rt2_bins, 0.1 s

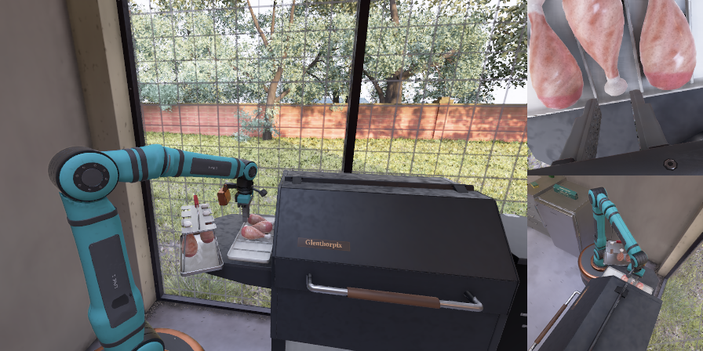R 480 299 920, 2 6 -100, -41 -91 -7, 30. Base. Camera 303 -665 1380, 25 93 -26, 97 -26 1

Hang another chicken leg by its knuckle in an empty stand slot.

0 128 128 128 128 127 128 184 128 128 128
